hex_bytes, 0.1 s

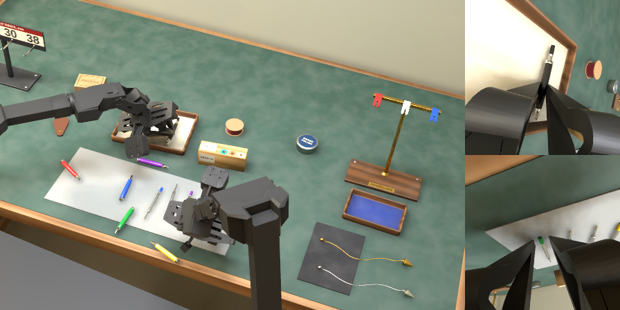R 21 1205 947, 18 86 49, -93 -2 36, 20. L -77 1204 1238, 54 79 28, 84 -51 -18, 9. Camera 1220, 4 72 70, 100 -6 0

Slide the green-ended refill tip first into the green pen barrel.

800800800800800800C9F800800800800800800A17
